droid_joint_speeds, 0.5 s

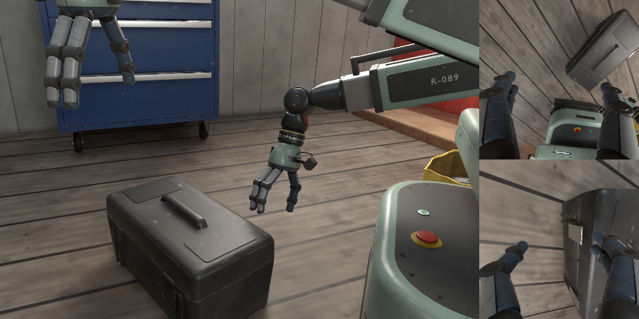R joints -1 73 38 21 -69 -70, 506 -80 188, 7 34 -94, 43 84 34, 99, tips 0 -58 146, 12 58 147, -12 58 147. L joints 9 108 234 0 -108 89, 664 267 512, 0 0 -100, 14 -99 0, 126, tips 0 75 145, 12 -74 147, -12 -74 147. Torso joints 42. Camera 300 659 613, 35 -86 -38, -92 -38 3

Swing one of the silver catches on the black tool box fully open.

[-0.04, -0.13, 0.034, 0.02, 0.14, -0.01, 0.21, 0.000, 0.000, 0.000, 0.000, 0.000, 0.000, 0.000, 0.000, 0.000, 0.00, 0.00, 0.000, 0.00, 0.00, 0.00, 0.00, 0.000, 0.000, 0.000, 0.000, 0.000, 0.000, 0.000, 0.000, 0.000, 0.000]
